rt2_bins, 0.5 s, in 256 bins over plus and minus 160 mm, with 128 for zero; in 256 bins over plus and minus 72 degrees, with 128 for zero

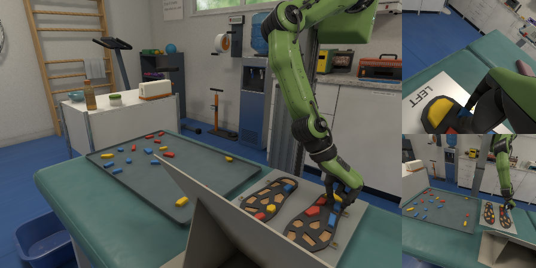R 183 -526 39, -3 1 -100, 100 6 -3, 5, tips 15 32 124, 16 59 126, 7 45 63, -10 43 56. Base. Camera 224 -1178 452, -57 74 -36, 80 61 -2

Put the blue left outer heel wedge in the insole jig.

0 128 128 124 127 127 128 255 128 128 128 128 128 128 128 128 128 128 128 128 128 128 128
